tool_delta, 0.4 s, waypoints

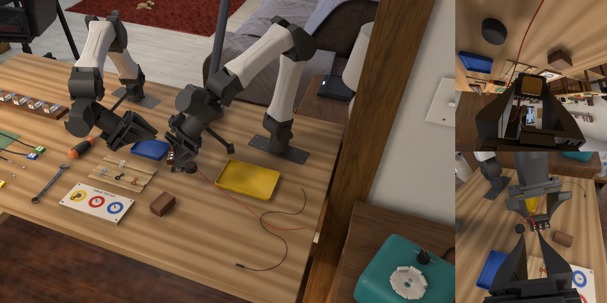R -195 691 890, 80 60 -9, -1 -15 -99, 26. L -120 759 858, -66 75 -9, -2 -13 -99, 51. Camera 859, 1 65 76, 100 -2 0

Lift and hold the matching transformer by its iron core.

R500502506499501500490 L500500500500500500490
